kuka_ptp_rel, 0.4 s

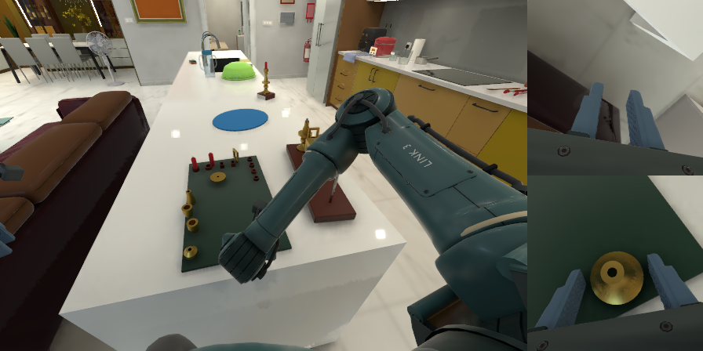R joints 97 19 -127 124 -135 89 142, 416 -129 24, 61 -28 -74, -43 -91 0, 67. L joints 101 53 -105 78 -83 85 -51, 530 361 121, 0 1 -100, -97 -25 0, 27. Torso joints 446. Base. Head -22 38. Camera 109 -32 486, 73 -29 -62, -37 -93 0

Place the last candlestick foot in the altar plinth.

R: PTP_REL {A1 -0.03, A2 0.11, A3 -0.14, A4 0.12, A5 -0.17, A6 0.01, A7 0.05}
R: GRIP(29.3)
